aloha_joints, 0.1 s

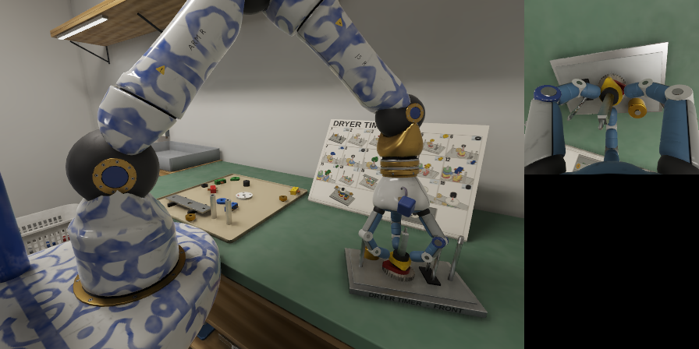R joints 27 32 -22 106 1 43 -117, 358 -353 52, -11 -15 -98, 31 93 -18, 37, tips 0 -26 132, 24 14 133, -22 13 132. Torso joints 522. Base. Camera -95 -360 320, 79 54 -29, 57 -82 0
[0.471, 0.555, -0.377, 1.842, 0.009, 0.744, -2.040, 0.26, 0.000, -0.026, 0.132, 0.024, 0.014, 0.133, -0.022, 0.013, 0.132, 0.522, 0.000, 0.000, 0.000]

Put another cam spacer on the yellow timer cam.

[0.470, 0.555, -0.378, 1.842, 0.008, 0.744, -2.038, 0.25, 0.000, -0.026, 0.132, 0.023, 0.014, 0.133, -0.022, 0.013, 0.132, 0.522, 0.000, 0.000, 0.000]
